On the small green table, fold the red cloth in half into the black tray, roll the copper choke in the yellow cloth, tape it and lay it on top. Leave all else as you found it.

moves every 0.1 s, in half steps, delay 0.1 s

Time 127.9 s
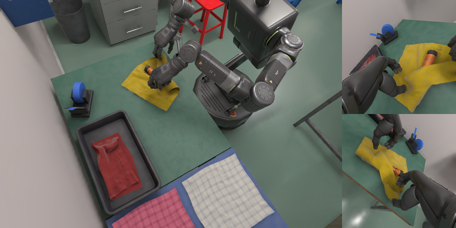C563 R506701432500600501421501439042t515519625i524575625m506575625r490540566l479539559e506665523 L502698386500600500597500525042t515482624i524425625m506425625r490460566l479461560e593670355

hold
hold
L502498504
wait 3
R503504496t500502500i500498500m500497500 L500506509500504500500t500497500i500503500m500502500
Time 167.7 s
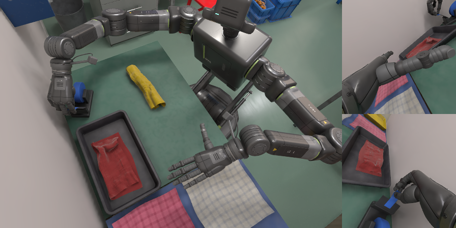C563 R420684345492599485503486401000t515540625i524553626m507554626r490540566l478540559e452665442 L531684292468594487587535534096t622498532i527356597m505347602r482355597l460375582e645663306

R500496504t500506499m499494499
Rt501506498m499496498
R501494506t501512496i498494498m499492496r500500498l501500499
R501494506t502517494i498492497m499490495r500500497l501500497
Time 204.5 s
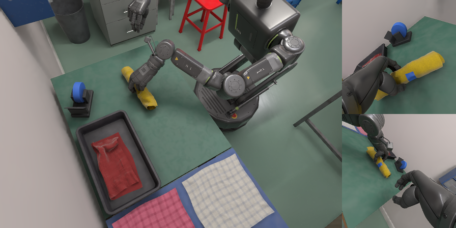C563 R475684454485594470456466417024t515527625i524566626m507566625r490540566l478539560e522659561 L477704386489599493582513556031t515479625i524433626m506432626r490458556l478458551e574681374

L504424500i497521493m499518493
L503456501
L502478499
hold
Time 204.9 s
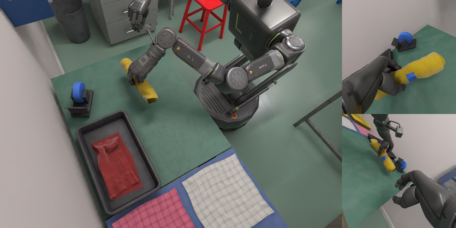C563 R476683455484594470456466417024t515527625i524566626m507566625r490540566l478539560e522658561 L478691386489599493582513556031t515479625i525433626m506432626r490457556l478458551e573673376

hold
hold
hold
L504484500
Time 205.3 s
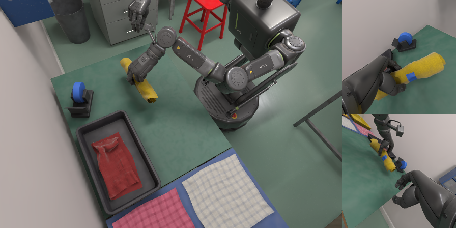C563 R476683455484594470456466417024t515527625i524566626m507566625r490540566l478539560e522658561 L478690386489599493582513556031t515479625i525433626m506432626r490457556l478458551e573673376

L502474499
L503466501t504462487
L504470500
L504480500
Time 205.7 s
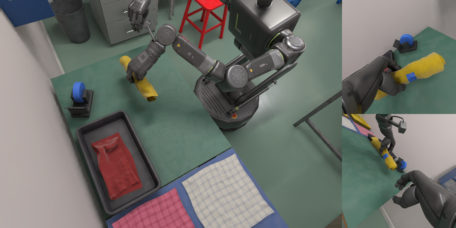C563 R476683455484594470456466417024t515527625i524566626m507566625r490540566l478539560e522658561 L478686386489599493582513556031t514479625i525433626m506432626r490457556l478458551e573671376

hold
hold
hold
B501500500
B509503499
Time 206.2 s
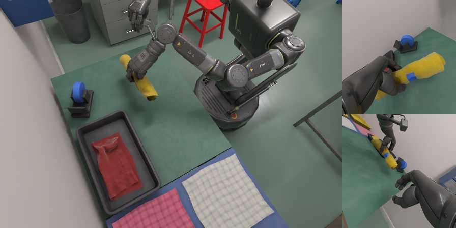C563 R475684455484594470456466417024t515527625i524566626m507566625r490540566l478539560e522658561 L478685386489599493582513556031t514479625i525433626m506432626r490457556l478458551e573670376

B521508498
B535513497
B543517497
B548519497
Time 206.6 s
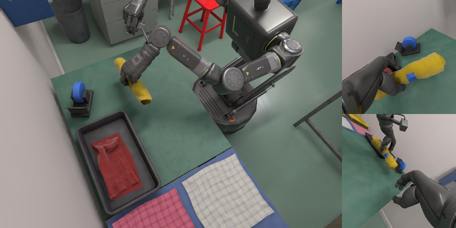C563 R468683447484594470456466417024t515527625i524566626m507566625r490540566l478539560e517658555 L470685378489599493582513556031t514479625i525434626m506432626r490457556l478458551e566670371

B546518497
B539514497
B528510498
B513505499
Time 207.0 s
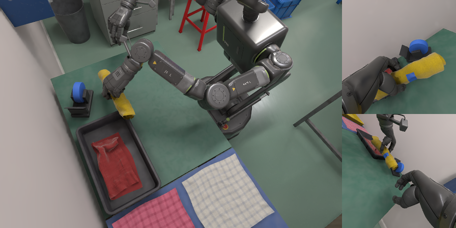C563 R455684433484594470455466417024t515527625i524566626m507566625r490540566l478539560e505658541 L456685364489599493583513555031t514479625i525434626m506432626r490457556l478458551e552670355

hold
L509488504
hold
hold
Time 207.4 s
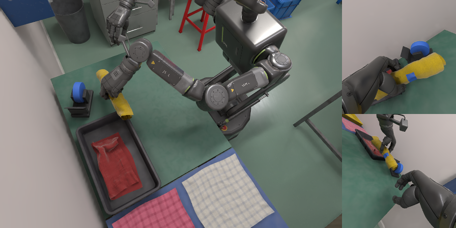C563 R455683433484594470455465418024t515527625i524566626m507566625r490540566l478539560e503658539 L456684364489599493583514555031t514479625i525434626m506432626r490457556l478458551e550669352

hold
hold
hold
hold
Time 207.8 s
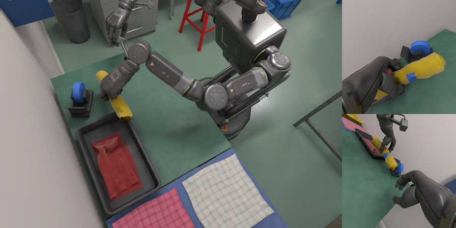C563 R454684432484594470455466417024t515527625i524566626m507566625r490540566l478539560e503658538 L455685363489599493583513555031t514479625i525434626m506432626r490457556l478458551e550670353

hold
hold
L505496479
L508496457499502503500
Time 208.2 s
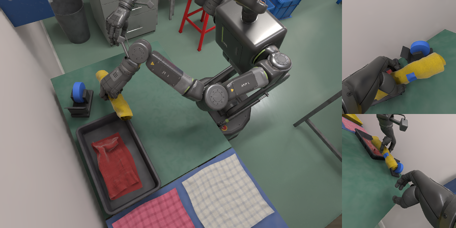C563 R454684432484594470455466417024t515527625i524566626m507566625r490540566l478539560e503658538 L455685363489599493583513555031t514479625i525434626m506432626r490457556l478458551e550670352

L511496424497502506500
L513498402496504509500
L514500388496504509500
L514502383497504506500
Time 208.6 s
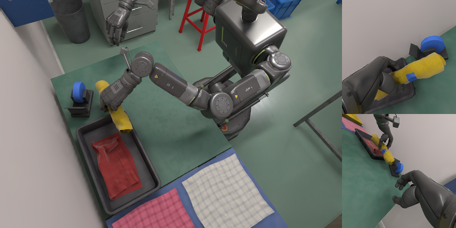C563 R454683432484594470455466417024t515527625i524566626m507566625r490540566l478539560e503658538 L456686348485598491583517553031t514479625i525434626m506432626r490457556l478458551e554672346

L514498383495504507500e536508458
L514498383496504509500e535504460
L515500385496504509500e533504464
L515502385496504509500e528504471
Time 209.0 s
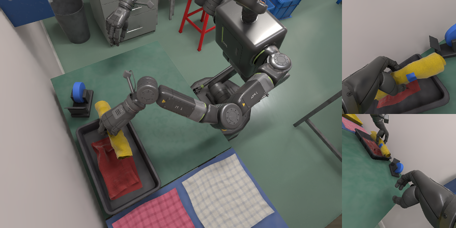C563 R454683432484594470455466417024t515527625i524566626m507566625r490540566l478539560e503658538 L459687324480597488584523550031t514479625i525434626m506432626r490457556l478458551e562674336

L514512388496504509500e522508477
L512524396496504509500e518514483
L510556426497502506500e515530490
L506582460e512544493
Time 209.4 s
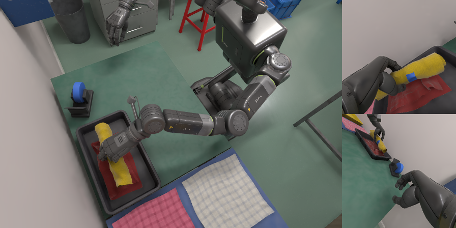C563 R454683432484594470455466417024t515527625i524566626m507566625r490540566l478539560e503658538 L461691303475596486584529547031t514479625i525434626m506432626r490457556l478458551e567676331

L503580489e508542498
L504556498m499518493
L504522503i496521493
hold
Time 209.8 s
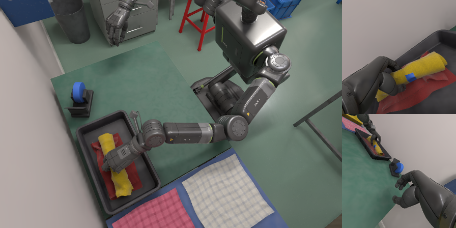C563 R454683432484594470455466417024t515527625i524566626m507566625r490540566l478539560e503658538 L461706299474596486583530547031t514479625i525434626m506432626r490457556l478458551e570684330

Li497521493
hold
hold
hold
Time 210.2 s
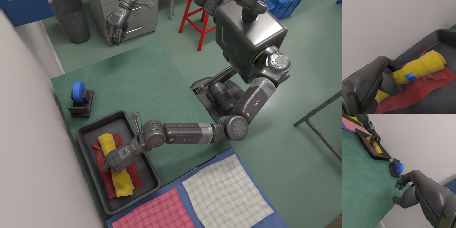C563 R454684432484594470455466417024t515527625i524566626m507566625r490540566l478539560e503658538 L461707300474596486583530547031t514479625i525434626m506433626r490457556l478458551e570685330

L503496501
L503498501m500519492
L503500501
hold
hold
L503494501
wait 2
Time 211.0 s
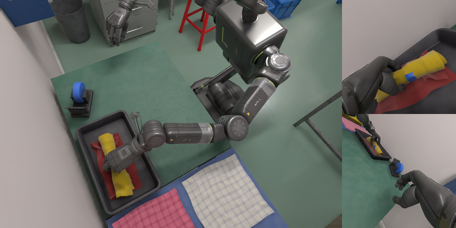C563 R454684432484594470455466417024t515527625i524566626m507566625r490540566l478539560e503658538 L461707299474596486583529547031t514479625i525434626m507433627r490457556l478458551e570685330

hold
L503498501t504463488i496519494m499517493r500500501
Lt502478494i498508497m499507496r500501504l500500502
Lt501499499i500492499m500492498r500502508l501503505
Lt501509499i500485499m500486499r500501505l500501506
Lt501511499i499484499m500486499l500501503
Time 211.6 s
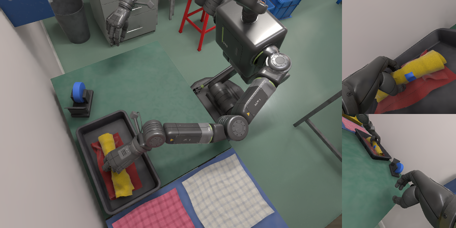C563 R454683432484594470455466417024t515527625i524566626m507566625r490540566l478539560e503658538 L461707300474596486583529547032t514479625i525433626m506432626r490458558l478459552e570685330

Lt500510500r500500502l500500502
Lt500506500i499497500m500497500l500500502
Lr500500502
Lt501504500i500501500m500501500r500500502
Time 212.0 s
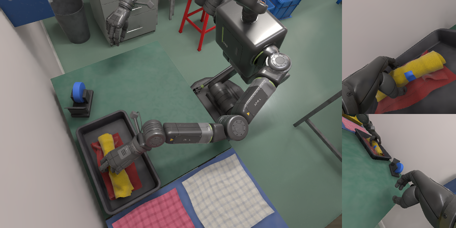C563 R454683432484594470455466417024t515527625i524566626m507566625r490540566l478539560e503658538 L461707300474596486583530547055t515487624i524417625m506417625r490459563l478460557e570685330

Lt501504501m500501500l501500501
Lt501505501r500501501
Lr500501501
Ll500501501
Rt500499500i500501500m500501500 Lt501506500
Rt500494500i500506500m500507500 L503486501
Rt500488500i500512500m500512500 L504470503
Rt500484500i500516500m500516500 L511438508498500501500
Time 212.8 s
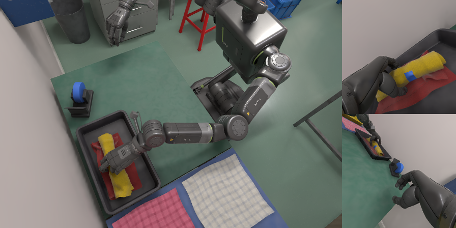C563 R454684432484594470455466417028t515525625i524568626m507568625r490540566l478539560e503658538 L461706300474596486583529547057t515489625i524417625m506418625r490460566l478461560e570684330

L524412514499500498500t500498500
L547406524t499496500
L567418534501500497500
L584438541503500496500e552488462
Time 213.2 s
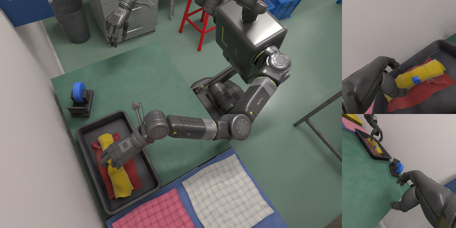C563 R454683432484594470455466417059t515510625i524584626m507584626r490540566l478539560e503658538 L465692303475596485584529547058t516491625i524417625m506418625r490460566l478461560e572679328

L592452548503500494500e557492462
L597462552e557496467
L598466554503502494500e554498470
L599466553503502494500e552494474
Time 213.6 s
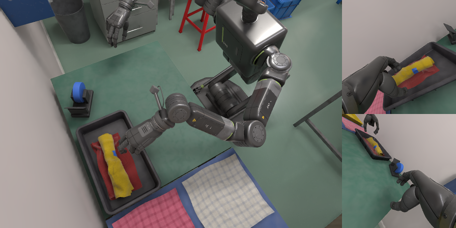C563 R454683432484594470455466417060t515510625i524584626m507584625r490540566l478539560e503659538 L480682310477596486584527547057t515489625i524417625m506418625r490460566l478461560e583678320

L599466553503500494500e549492478
L598466551504500495500e545488482
L594466551504500495500e540486485
L580474543503500494500
